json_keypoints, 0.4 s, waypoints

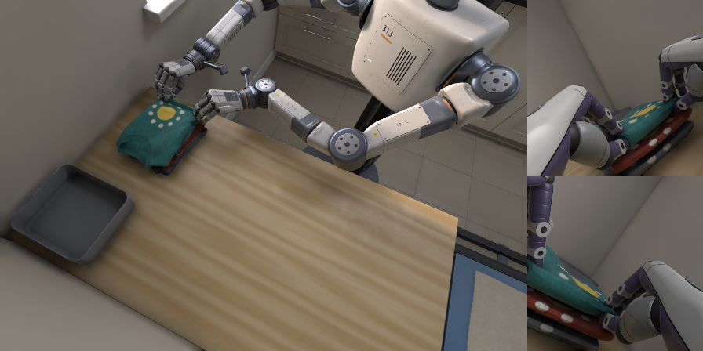R 672 -363 866, 76 28 -58, 55 20 81, 2, tips 19 33 124, 23 51 126, 5 49 126, -13 47 121, -28 49 109. L 617 -254 867, 76 -25 -59, -61 3 -79, 0, tips 16 -34 124, 19 -49 125, 6 -48 126, -12 -47 121, -28 -49 110. Base. Camera 805 302 1551, -31 -34 -89, -82 56 7
{"right": {"points": [580.6, -396.6, 935.7, 665.9, -364.9, 856.8, 677.8, -360.5, 874.3], "thumb": [18.7, 33.1, 124.5], "index": [23.5, 50.6, 125.8], "middle": [5.5, 48.8, 126.4], "ring": [-12.8, 47.0, 121.2], "little": [-27.6, 48.6, 109.4]}, "left": {"points": [524.9, -224.3, 938.6, 610.5, -254.0, 859.3, 622.7, -254.6, 875.1], "thumb": [15.9, -33.6, 123.8], "index": [19.4, -49.2, 125.1], "middle": [5.9, -47.5, 125.7], "ring": [-12.3, -46.7, 121.5], "little": [-28.0, -49.3, 109.6]}, "base": [0.0, 0.0, 0.000]}

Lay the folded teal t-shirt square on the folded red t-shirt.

{"right": {"points": [579.8, -398.4, 937.1, 656.2, -370.2, 844.9, 686.1, -359.2, 889.1], "thumb": [14.4, 19.8, 124.3], "index": [20.7, 73.6, 124.8], "middle": [4.4, 71.7, 125.1], "ring": [-12.7, 72.2, 122.4], "little": [-28.0, 73.7, 109.5]}, "left": {"points": [523.2, -224.6, 939.2, 597.6, -253.8, 845.3, 631.7, -255.4, 889.6], "thumb": [14.7, -20.1, 124.2], "index": [21.0, -72.7, 125.1], "middle": [4.2, -74.6, 126.1], "ring": [-13.6, -72.2, 122.8], "little": [-28.2, -73.7, 109.8]}}
